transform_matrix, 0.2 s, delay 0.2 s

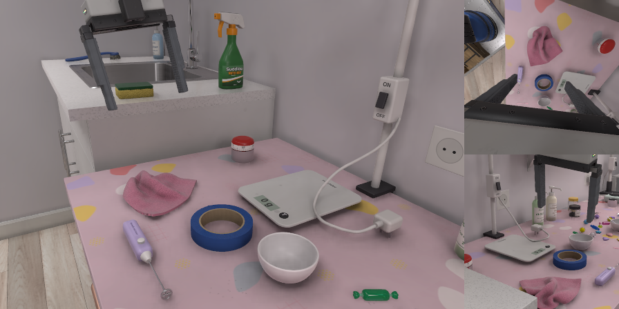R 586 -395 229, -7 -27 -96, 76 -64 12, 128. Camera 28 -692 365, 90 22 -38, 25 -97 2
matrix: 0.643 0.763 -0.068 0.586 0.725 -0.635 -0.267 -0.395 -0.247 0.123 -0.961 0.229; gripper: 0.128

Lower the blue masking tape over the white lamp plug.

matrix: 0.957 0.285 0.043 0.566 0.287 -0.929 -0.231 -0.440 -0.026 0.234 -0.972 0.193
